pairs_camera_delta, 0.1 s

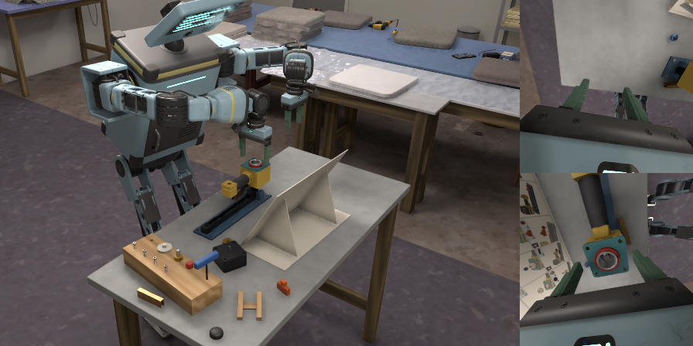R -19 -56 1898, -2 88 48, -82 -29 50, 90. L 130 -195 2095, -2 88 48, -64 36 -68, 60. Base. Camera 1042, 2 -88 -48

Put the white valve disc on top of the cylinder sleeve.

R: position x=-19 y=+8 z=-28 rotation rx=+0.0 ry=-0.1 rz=+0.2 | L: position x=+0 y=+0 z=+0 | base forward=+0 left=+0 turn_left=+0.0
